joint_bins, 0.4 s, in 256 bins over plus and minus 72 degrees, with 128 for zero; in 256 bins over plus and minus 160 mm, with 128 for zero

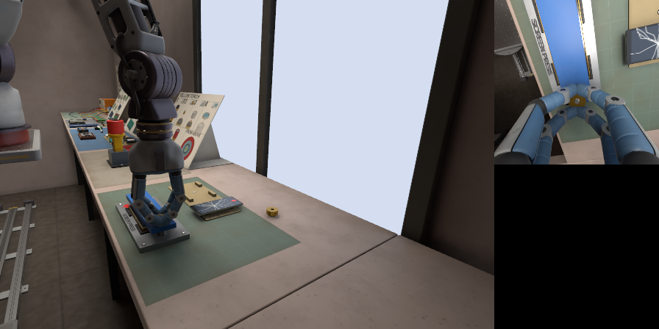R joints 57 42 114 0 24 -46, 526 -423 53, 0 0 -100, 98 -19 0, 0, tips 19 -5 146, 18 5 146, -18 2 145, -18 -4 144. Torso joints 465. Base. Camera 375 -896 290, 58 77 -27, 81 -59 3

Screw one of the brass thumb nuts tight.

128 128 128 128 129 215 0 128 128 128 128 128 128 128 128 128 128 128 128 128 128 128 128
